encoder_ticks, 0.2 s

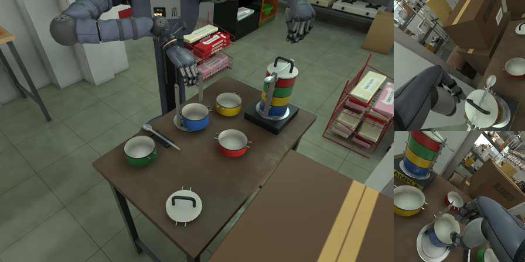R joints 84 22 -96 126 37 -69 74, 412 73 181, 12 10 -99, 75 64 16, 26, tips 15 26 124, 21 67 126, 4 68 125, -12 68 122, -28 70 109. L joints 128 87 -103 118 80 -83 40, 459 411 352, -1 0 -100, -99 -15 1, 0, tips 9 -49 116, 18 -41 122, 5 -53 126, -12 -51 122, -27 -53 109. Torso joints 693. Camera 1277 12 734, -72 8 -69, 10 99 0
3004,2299,955,3487,2466,1260,2890,26,15,26,124,21,67,126,4,68,125,-12,68,122,-28,70,109,3500,3033,877,3390,2959,1109,2498,0,9,-49,116,18,-41,122,5,-53,126,-12,-51,122,-27,-53,109,693

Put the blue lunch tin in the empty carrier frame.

2934,2296,908,3459,2366,1286,2903,26,15,27,125,21,67,126,4,68,126,-12,68,122,-28,70,109,3499,3034,876,3390,2958,1111,2499,0,13,-50,115,23,-43,123,4,-45,123,-12,-51,122,-27,-53,109,694
